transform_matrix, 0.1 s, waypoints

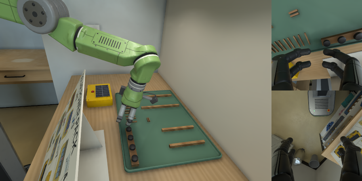R 378 -91 1058, 0 0 -100, 0 100 0, 126, tips 18 -74 147, 18 74 147, -18 74 147, -18 -74 147. L 414 490 857, -23 -13 -96, 58 -81 -4, 29, tips 18 22 130, 18 -22 130, -18 -22 130, -18 22 130. Base. Camera 743 175 1237, -58 65 -49, 73 68 5
right matrix: -1.000 0.000 -0.001 0.378 0.000 1.000 -0.001 -0.091 0.001 -0.001 -1.000 1.058; gripper: 0.126; thumb: 0.018 -0.074 0.147; index: 0.018 0.074 0.147; middle: -0.018 0.074 0.147; ring: -0.018 -0.074 0.147
left matrix: 0.779 0.583 -0.233 0.414 0.570 -0.812 -0.126 0.490 -0.263 -0.035 -0.964 0.857; gripper: 0.029; thumb: 0.018 0.022 0.130; index: 0.018 -0.022 0.130; middle: -0.018 -0.022 0.130; ring: -0.018 0.022 0.130
base: 0.000 0.000 0.000

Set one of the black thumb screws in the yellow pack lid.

right matrix: -1.000 0.000 -0.001 0.377 0.000 1.000 0.000 -0.091 0.001 0.000 -1.000 1.058
left matrix: 0.872 0.409 -0.270 0.430 0.391 -0.913 -0.119 0.475 -0.295 -0.001 -0.955 0.858; gripper: 0.028; index: 0.018 -0.022 0.131; middle: -0.018 -0.023 0.130
